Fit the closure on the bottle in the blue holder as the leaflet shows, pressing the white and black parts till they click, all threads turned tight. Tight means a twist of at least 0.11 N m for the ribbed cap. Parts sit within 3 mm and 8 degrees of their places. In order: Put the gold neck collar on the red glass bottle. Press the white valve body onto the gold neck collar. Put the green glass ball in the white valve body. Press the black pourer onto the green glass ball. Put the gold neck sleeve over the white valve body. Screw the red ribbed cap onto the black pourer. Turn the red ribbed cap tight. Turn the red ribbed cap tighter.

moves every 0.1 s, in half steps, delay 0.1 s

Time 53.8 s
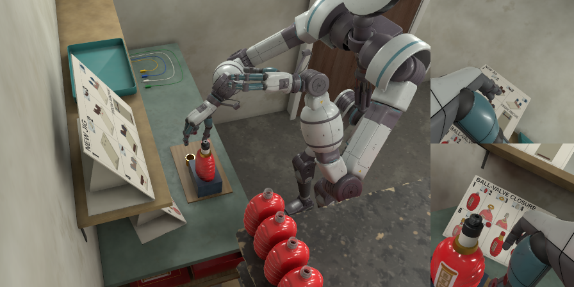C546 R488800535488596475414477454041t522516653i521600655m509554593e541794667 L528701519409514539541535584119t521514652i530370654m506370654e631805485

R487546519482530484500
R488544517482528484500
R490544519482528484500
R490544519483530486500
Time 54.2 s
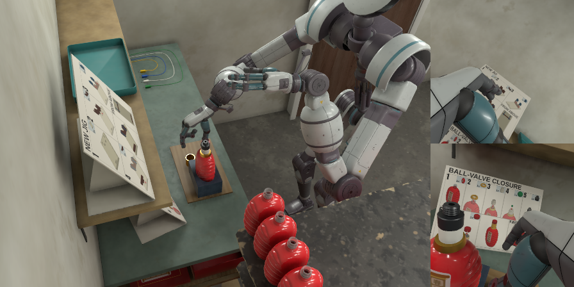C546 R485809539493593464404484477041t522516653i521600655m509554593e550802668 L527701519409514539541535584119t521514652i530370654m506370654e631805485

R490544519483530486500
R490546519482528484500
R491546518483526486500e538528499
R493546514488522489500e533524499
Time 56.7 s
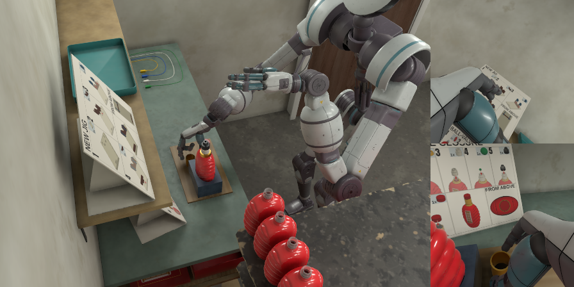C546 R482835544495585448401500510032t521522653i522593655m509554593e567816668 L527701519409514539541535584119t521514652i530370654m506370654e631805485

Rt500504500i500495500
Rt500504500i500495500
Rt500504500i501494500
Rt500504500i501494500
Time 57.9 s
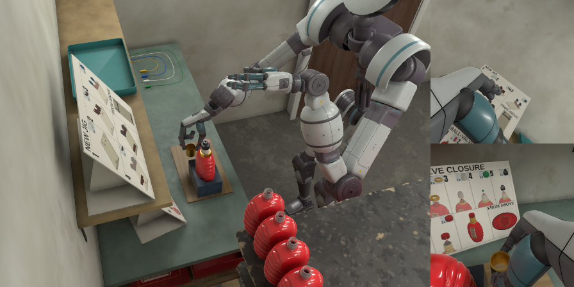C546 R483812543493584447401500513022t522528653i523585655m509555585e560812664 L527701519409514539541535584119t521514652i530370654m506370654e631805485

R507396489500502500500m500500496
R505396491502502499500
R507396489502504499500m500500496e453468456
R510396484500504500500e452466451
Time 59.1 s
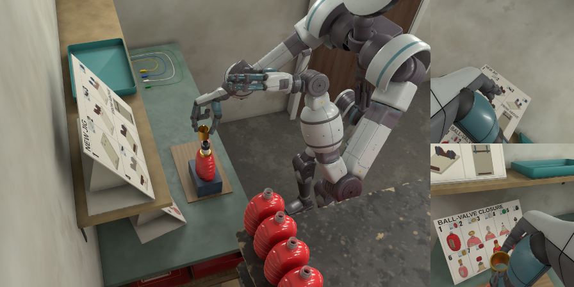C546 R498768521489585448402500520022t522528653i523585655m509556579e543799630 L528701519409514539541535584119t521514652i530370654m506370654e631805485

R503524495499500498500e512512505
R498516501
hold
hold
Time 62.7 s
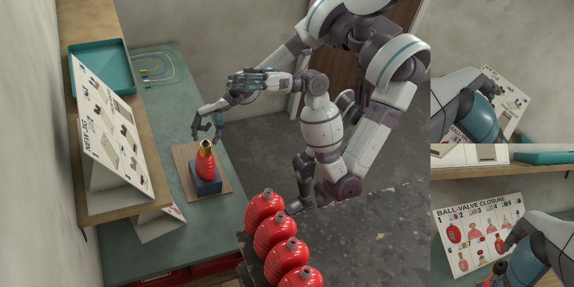C546 R499779519489585449402499520035t521520653i522597655m508554595e547804632 L528701519409514539541535584119t521514652i530370654m506370654e631805485

Rt500470498i509529498m499563555
Rt500477497i507518498m502564535
Rt500488498i507509498m502547511
Rm502523500
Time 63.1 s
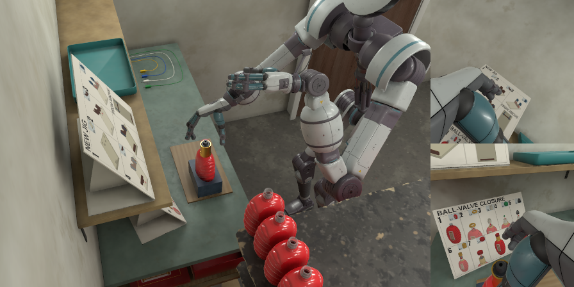C546 R499779519489585449402499520112t521489652i531628654m508615655e547804632 L527701519409514539541535584119t521514652i530370654m506370654e631805485

hold
Ri500501500m500504500
hold
R500502503t500506501i500494501m500498500 L500498500
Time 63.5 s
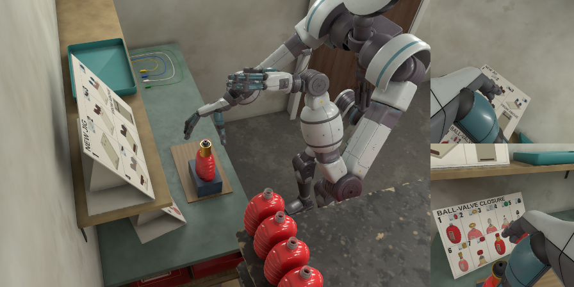C546 R499779519489585449402499520119t521486652i534630653m509631654e547804632 L527701519409514539541535584119t521514652i530370654m506370654e631805485

R500514516506494501500t500509501i500490501m500494500 L500482500
R498530533511488501500t500512501i500489500m500491500e494498549 L500462500
R497550552517480502500t500511500i500490500m500489500e495498579 L498450501
R496564568520474502500t500511500i500490500m500489500e499498599 L498446501
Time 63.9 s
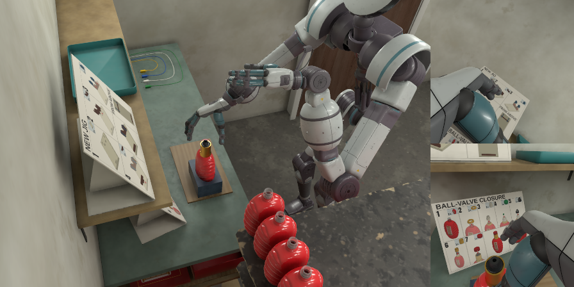C546 R499783524491588453401497514104t521497653i534619654m509624654e547804636 L528696519409514539541535584119t521514652i530370654m506370654e628802484

R497570578523472502500t500511500i500489500m500489500e501496608 L498446501
R498570579524472504500t500511500i500489500m500489500e503490607 L501444502
R498572577525470502500t500511500i500489500m500489500e506484604 L502444499
R498572577525470502500t500511500i500495500m500489500e506478601 L502444499
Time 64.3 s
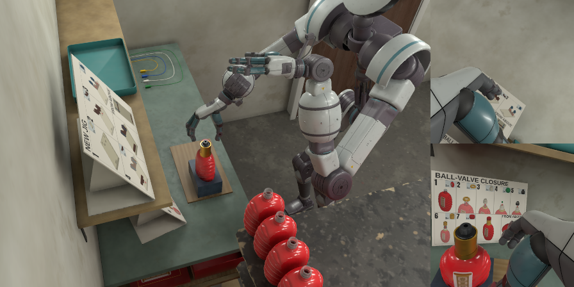C546 R498799541497595468400494492077t521510653i534605655m509610654e547803658 L527685520409514539541535584119t521514652i530370654m506370654e618793481

R498572577524472501500t500504500i500495500m500489500e508474597 L500448500
R500574578524472501500t500502500i500495500m500495500 L498458501
R498572577524470504500t500502500m500496500 L500472500
R500574575524470504500i500499500m500499500 L500490500
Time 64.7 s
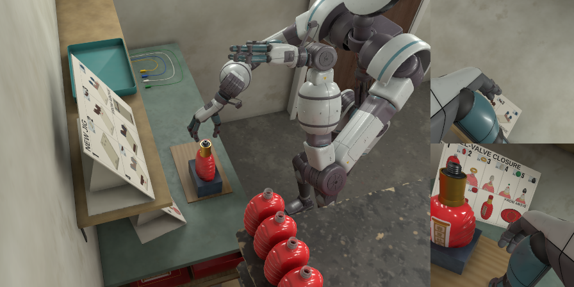C546 R498814558501599485405496470061t522517653i534598655m509599654e549797679 L527674520409514539541535584119t521514652i530370654m506370654e609783479

R501570567521476501500t500499500i500499500
R499562555517480502500t500499500
R498554533510488500500t500504500i500497500m500497500
R499542511t500501500i500499500m500499500
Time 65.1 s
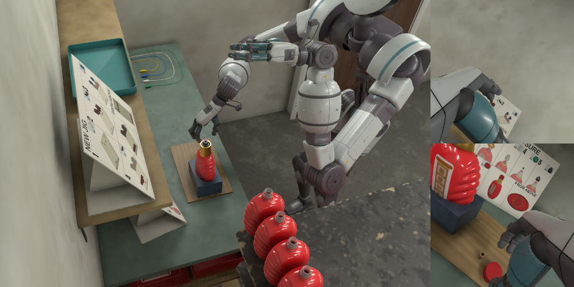C546 R498830572500600500412500453059t521518653i534596655m509597654e552792695 L527674520409514539541535584119t521514652i530370654m506370654e608782479

R500524500500500500500t500503500i500499500m500499500
Rt500499500i500501500
hold
hold
R500518497t500501500i500499500m500499500e498500501 L500500500
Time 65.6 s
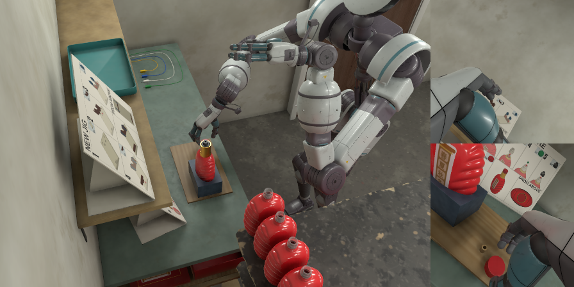C546 R498833572500600500412500453057t521519653i534596655m509596654e553792695 L527674519409514539541535584119t521514652i530370654m506370654e608782479

R500532497t500505500i500495500m500495500e503504500
R500534500
R500520500t500505500i500495500m500495500
R500512500t500504500i500495500m500495500
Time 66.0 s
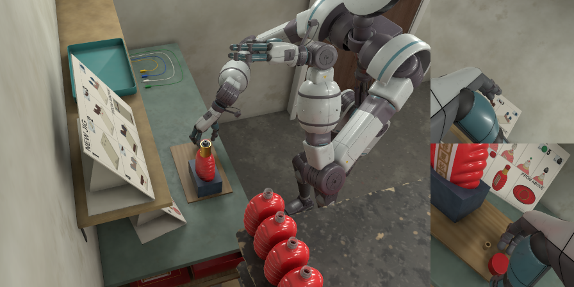C546 R498838572500600500412500453050t522522653i534592655m509593654e554793695 L527674519409514539541535584119t521514652i530370654m506370654e608782479

Rt500504500i500495500m500495500
Rt500504500i500495500m500495500
Rt500504500i500495500m500495500
Rt500504500i500495500m500495500
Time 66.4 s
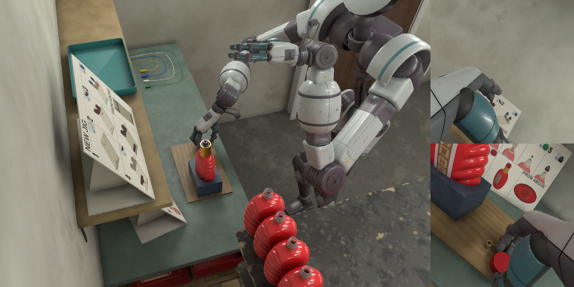C546 R498839572500600500412500453039t522527653i534586655m509586654e554794695 L527674519409514539541535584119t521514652i530370654m506370654e608782479

R501496502t500499500i500495500m501500500
R500478500t500504499i500499499m500499499
R500456497500496500500t500512498i499497499m500496499
R500442487500484500500t501518496i499495498m499493497
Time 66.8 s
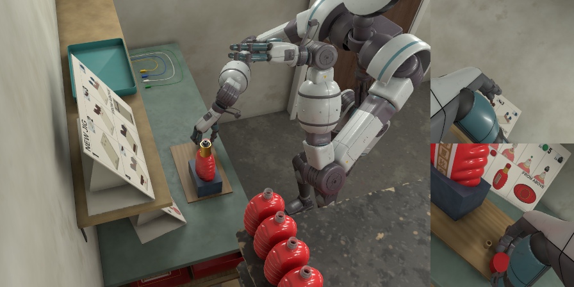C546 R498836572500600500412500453037t522527653i534584655m509585654e553792695 L527674519409514539541535584119t521514652i530370654m506370654e608782479

R501440479500472500500t501512498i499495499m500495499
R500444472500464500500t501513498i499493499m500493498
R500448472500462500500i499492499m500492498
R500450472500460497500t501515497i499491498m500491497
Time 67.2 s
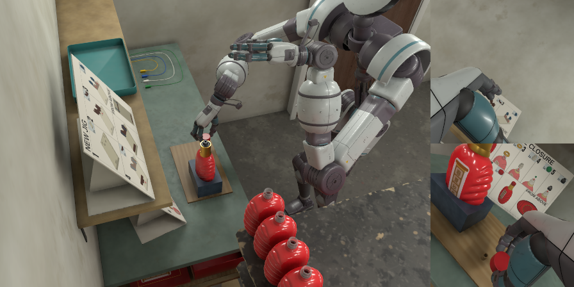C546 R498825568500600500421500438034t522530653i533584655m509585654e548788695 L528674519409514539541535584119t521514652i530370654m506370654e608782479

R499450470500460497500t501517496
R500450469499460498500t501518496
R500450469499460498500
R500450469499462498500
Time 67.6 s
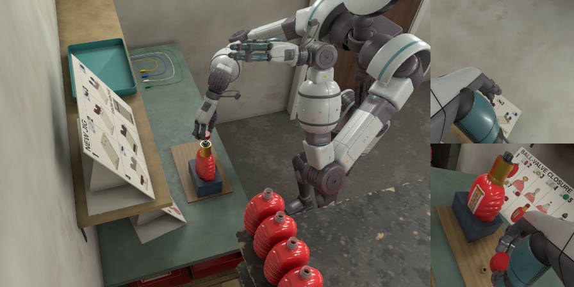C546 R498815562500600501442501418034t522529653i534583655m509584654e541782692 L527674519409514539541535584119t521514652i530370654m506370654e608782479

R499450470500462500500
R501452470500460500500
R499450470499460498500
R499450470499462498500
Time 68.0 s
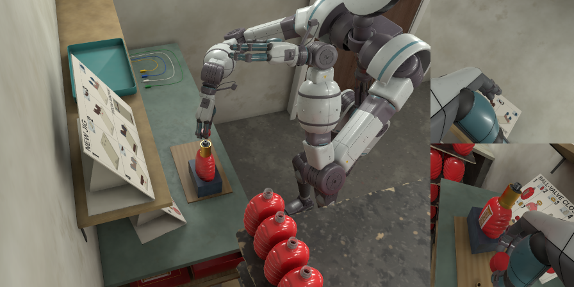C546 R499804555499600501468501405034t522529653i534583655m509584654e535776686 L527674519409514539541535584119t521514652i530370654m506370654e608782479

R499450470499462498500
R501452470500462500500
R500452469500462500500
R500452469502460499500
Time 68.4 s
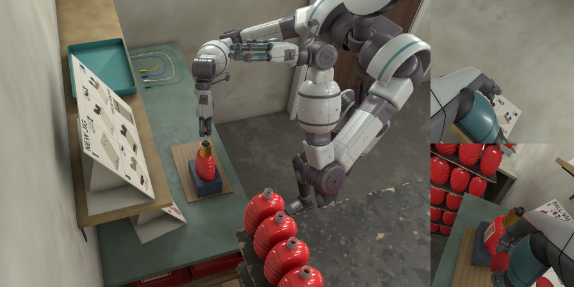C546 R499793548499600500500500400034t522529653i534583655m509584654e527771675 L527674519409514539541535584119t521514652i530370654m506370654e608782479

R499452470502460499500
R500452469500462500500
R500454469500462500500
R500456469502462499500
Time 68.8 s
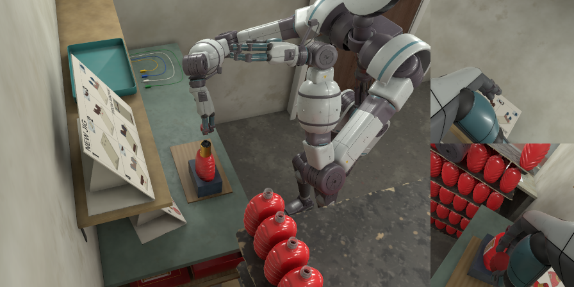C546 R499784542499600500526500403034t522529653i534583655m509584654e522768666 L527674519409514539541535584119t521514652i530370654m506370654e608782479

R500458466502462499500
R499462462500462500500
R499466462500462500500
R500470459500460500500
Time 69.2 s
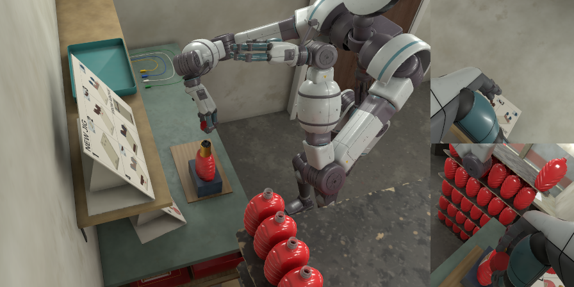C546 R498775535500600500552500415034t522529653i534583655m509584654e518762651 L527674519409514538541535584119t521514652i530370654m506370654e608782479

R501476455502460499500
R502486449502462499500e489466418
R499496446501464502500
R500504453501468502500
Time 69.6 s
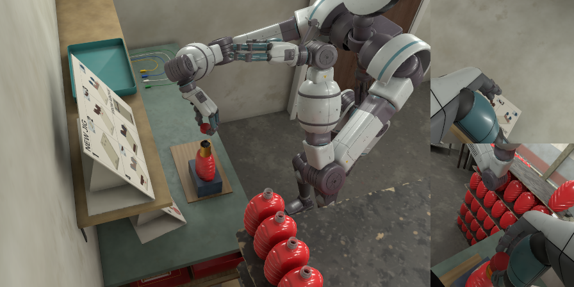C546 R499770524501600500577499436034t522529653i534583655m509584654e515755630 L527674519409514538541535584119t521514652i530370654m506370654e608782479

R501508463500476500500
R500518482500486500500
R499524496
R498520501
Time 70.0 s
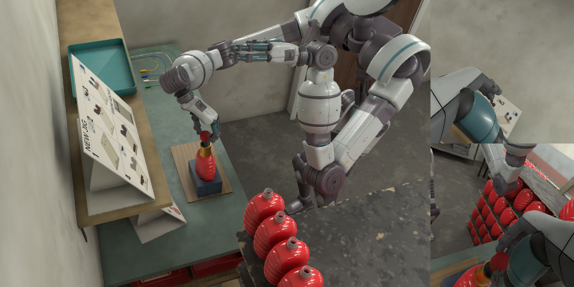C546 R499772518501600500586500449034t522529653i534583655m509584654e516754622 L528674519409514539541535584119t521514652i530370654m506370654e608782479

hold
hold
hold
R503506500498500501500
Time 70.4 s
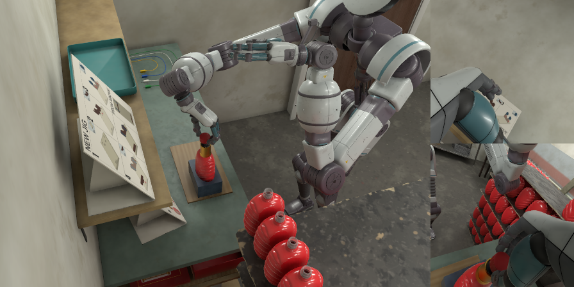C546 R498774518500600500586500448034t522529653i534583655m509584654e516754623 L527674520409514539541535584119t521514652i530370654m506370654e608782479

R503510500
R503508500498500501500
R502506499
R500508500
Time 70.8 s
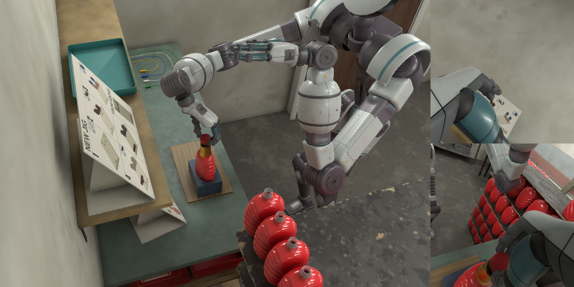C546 R499775518500600499586500448034t522529653i534583655m509584654e516755623 L527674519409514539541535584119t521514652i530370654m506370654e608782479

R500512500
R500514500
R500514500500508500500
R498508501502546499500
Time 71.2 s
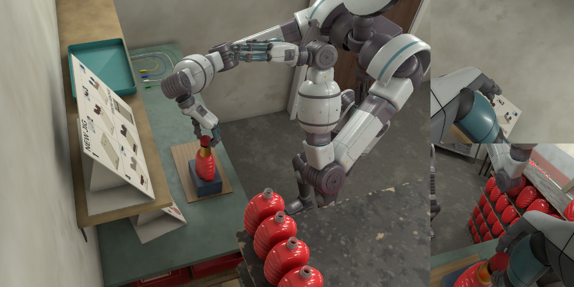C546 R499778518500600499586500448034t522529653i534583655m509584654e516756624 L527674519409514539541535584119t521514652i530370654m506370654e608782479

R497502500502586499500
R497502503500604500500
R500502503497604500500
R500502500497600500500e515536565
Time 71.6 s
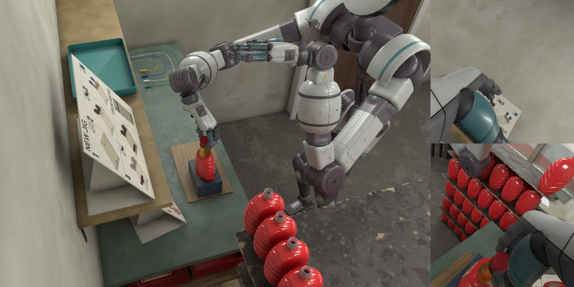C546 R499778518500600501550501413034t522529653i534583654m509584654e517762635 L528674519409514539541535584119t521514652i530370654m506370654e608782479

R500502500498598501500
R500502500498598501500
R500502500498598501500
R500502500498598501500
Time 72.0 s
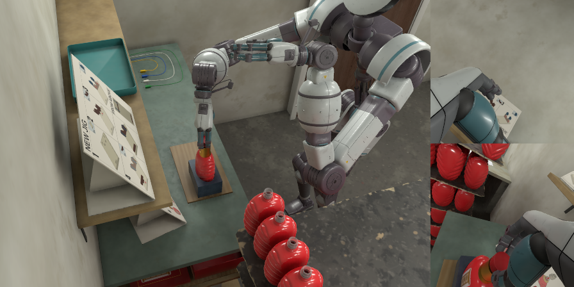C546 R499779518501600501480501402034t521529653i534583654m509584654e520768646 L528674519409514539541535584119t521514652i530370654m506370654e608782479

R500502500501604502500
R500502500501610502500
R499502498501612502500
R500502497501604502500t502518496
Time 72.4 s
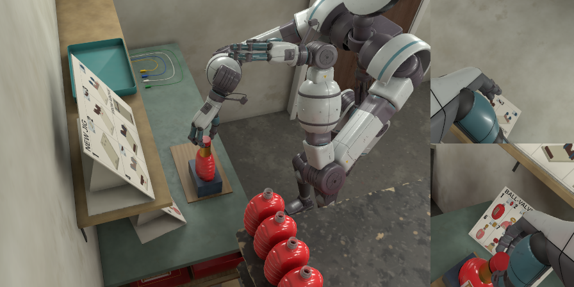C546 R499779518501600500418501442034t521529653i534583654m509584654e522772638 L527674520409514539541535584119t521514652i530370654m506370654e608782479

R502502499503576503500e508496426
R503500497504550502500e481452464
R500500500503538500500e452396496
R498502501503538500500e443368503
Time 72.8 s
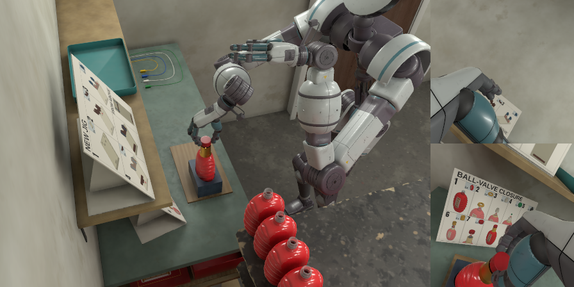C546 R499779517501600499400501496034t522529653i534583654m509584654e522770624 L528674519409514539541535584119t521514652i530370654m506370654e608782479

R498502504502538499500e453370497
R500500500502540499500e467376486
R500500500500548500500e476370471
R500502500499556498500e487370459
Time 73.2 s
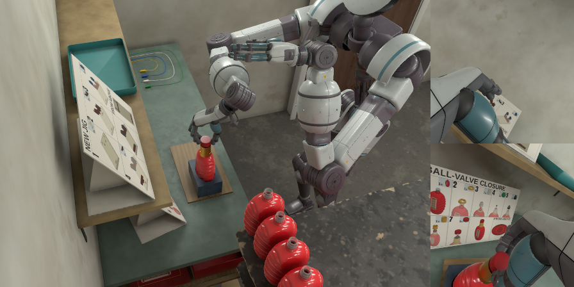C546 R499779517500600500403500524034t522529653i534583654m509584654e513743623 L527674520409514539541535584119t521514652i530370654m506370654e608782479

R500502500500558497500e498382450
R499500498500570497500e509388435
R500502500502590499500e520392421
R500500500502582499500e522420432
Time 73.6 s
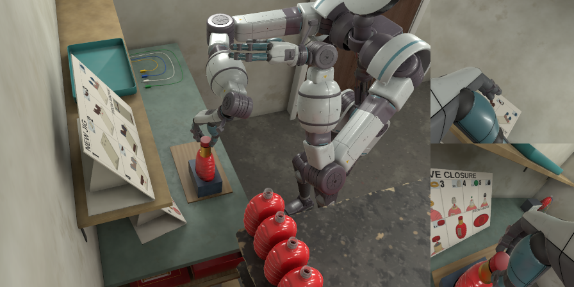C546 R499779518500600500423500564034t522529653i534583654m509584654e512717613 L528674520409514539541535584119t521514652i530370654m506370654e608782479

R500500497502542499500
R500500500
R500500503500500500500
hold
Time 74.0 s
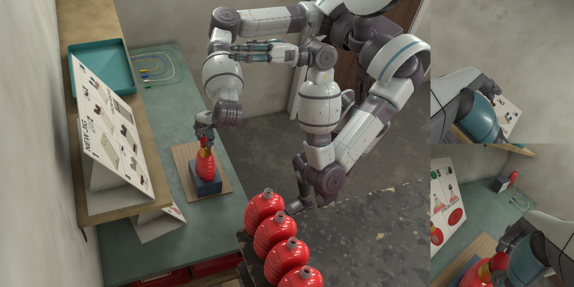C546 R499779517500600501452500588034t522530653i534583654m509584654e514707604 L527674519409514539541535584119t521514652i530370654m506370654e608782479

hold
hold
hold
R500500500500504500500t501514497i499494498m499494498e502494496
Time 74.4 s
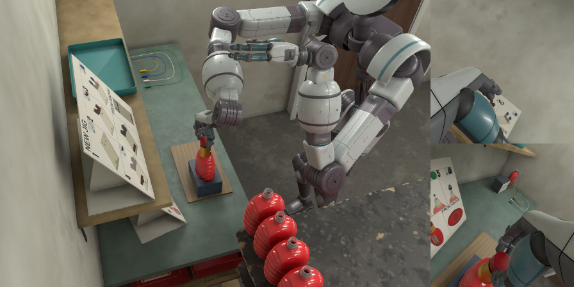C546 R499779517500600500452500588034t522529653i534583654m509584654e514707604 L528674519409514539541535584119t521514652i530370654m506370654e608782479

R500500500500508500500t500505499i500498499m500498499e502490493
R500500500500504500500t500499500i500501500m500501500e502486496
R500500500500494500500e501482502
R500500500500486500500t500499500i500501500m500501500e504464502
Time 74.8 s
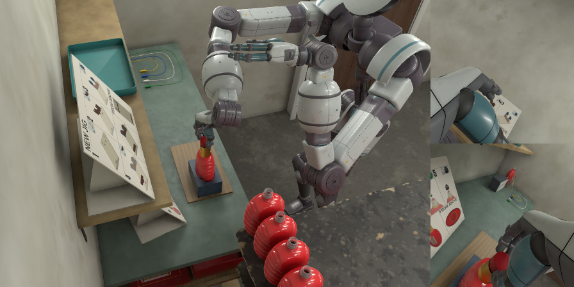C546 R499779518500600500455500589036t522528653i534584654m509585654e515705603 L527674519409514539541535584119t521514652i530370654m506370654e608782479

R500500500500476500500i500501500m500501500e504454507
R500498500500444500500t500497500i500503500m500503500e497452531
R500496500500412500500t500495500i500506500m500506500
R500494503499394498500t499497500m500505500e485462582
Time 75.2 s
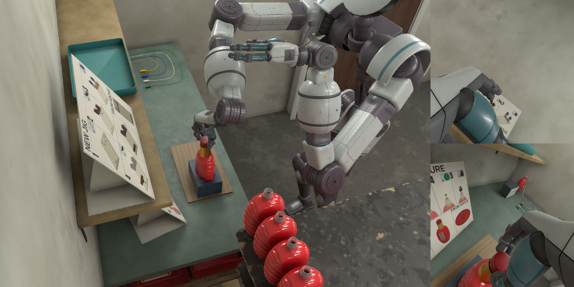C546 R499779517500600500436500577039t522527653i534586654m509587654e515697606 L527674519409514539541535584119t521514652i530370654m506370654e608782479

R500498503499390498500t499499500
R500498503497390500500e484480606
R501502502497392500500
R500498500497392500500t500501500e489500615
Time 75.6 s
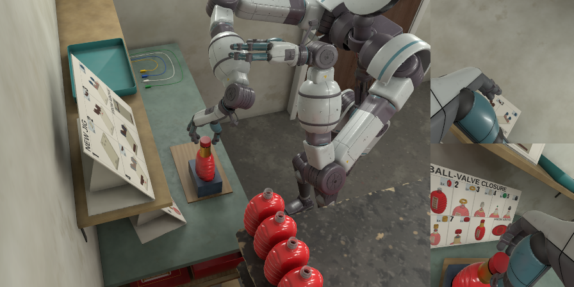C546 R499778517500600501400500499047t522524653i534591654m509591654e511690630 L528674520409514539541535584119t521514652i530370654m506370654e608782479

R498500501499392498500
R500498503496402498500e497512593
R500500503496414498500
R498498501496422498500e502506556
